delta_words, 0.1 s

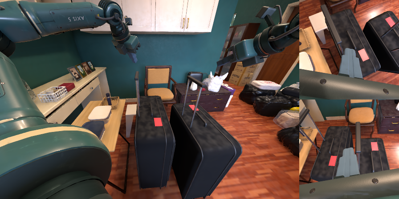R 283 67 415, -21 51 83, 95 -9 30, 0. L -78 75 547, 24 77 59, 85 12 -51, 0. Camera 1274, 0 49 87, 100 0 0

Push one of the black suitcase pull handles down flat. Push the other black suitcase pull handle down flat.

R right 6 down 17 away 37 tipnear 1 cw 9 tipleft 2 L left 3 down 16 away 38 tipaway 1 ccw 8 tipright 3
